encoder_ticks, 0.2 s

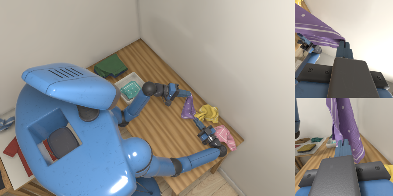R joints 14 24 58 98 -104 -99, 558 -115 1011, 2 98 17, 100 -3 4, 2. L joints -25 16 136 9 -84 87, 540 -33 1224, 78 -52 -35, 30 -18 94, 2. Torso joints 713. Base. Camera -26 -515 2378, 28 44 -85, 80 -60 -5
2209,2316,2702,3165,865,922,2,1766,2231,3601,2147,1097,3034,2,713,0,0,2048

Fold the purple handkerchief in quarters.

2251,2269,2841,3117,865,955,0,1749,2224,3604,2140,1081,3068,0,713,0,0,2048
